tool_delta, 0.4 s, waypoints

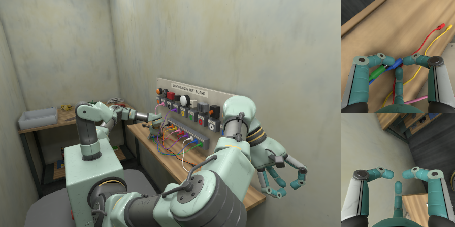R 294 356 409, 51 81 -30, -70 59 41, 22, tips 0 -19 133, 16 9 133, -16 10 132. L -154 632 1355, -19 81 56, -28 -59 76, 20, tips 0 19 133, 16 -8 132, -16 -6 131. Base. Camera 640, -1 31 95, 100 4 0

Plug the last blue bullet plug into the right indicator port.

R499500499500499499499t500499500i500500500m499500500 L501498503500501500504t500500500i501496502m499493502 B500499500
